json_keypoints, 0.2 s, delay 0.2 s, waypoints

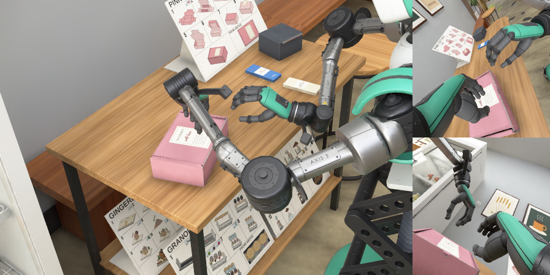R 491 39 152, 88 19 -43, 43 9 90, 31, tips 15 24 124, 21 70 125, 4 70 125, -13 70 122, -27 72 109. L 561 136 158, 2 0 -100, -25 97 0, 26, tips 16 -27 124, 21 -68 125, 4 -67 125, -12 -68 121, -28 -70 109. Base. Camera -15 1165 1040, 38 -69 -62, -90 -44 -6
{"right": {"points": [385.2, 16.1, 204.6, 480.1, 36.8, 129.7, 501.6, 41.1, 175.2], "thumb": [15.2, 24.2, 124.0], "index": [21.2, 69.6, 125.3], "middle": [3.6, 69.8, 125.1], "ring": [-12.7, 70.3, 121.9], "little": [-27.1, 72.1, 109.1]}, "left": {"points": [559.3, 136.3, 278.4, 555.7, 158.5, 158.3, 567.2, 114.1, 158.5], "thumb": [16.0, -26.8, 124.4], "index": [21.0, -68.0, 125.4], "middle": [4.0, -67.4, 125.4], "ring": [-12.2, -68.2, 121.3], "little": [-28.0, -70.2, 109.4]}, "base": [0.0, 0.0, 0.000]}

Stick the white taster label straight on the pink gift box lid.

{"right": {"points": [385.0, 16.9, 204.1, 480.4, 36.7, 129.6, 501.9, 41.1, 175.6], "thumb": [14.8, 24.5, 124.0], "index": [21.2, 69.3, 124.6], "middle": [3.7, 69.4, 125.1], "ring": [-12.7, 69.8, 121.8], "little": [-27.1, 71.9, 109.1]}, "left": {"points": [548.2, 167.9, 304.4, 543.2, 189.3, 184.2, 554.7, 144.8, 184.6], "thumb": [15.2, -25.8, 124.4], "index": [21.0, -67.5, 125.8], "middle": [4.0, -67.3, 125.4], "ring": [-12.3, -69.0, 121.4], "little": [-27.9, -70.5, 109.4]}, "base": [0.3, -0.2, 0.000]}
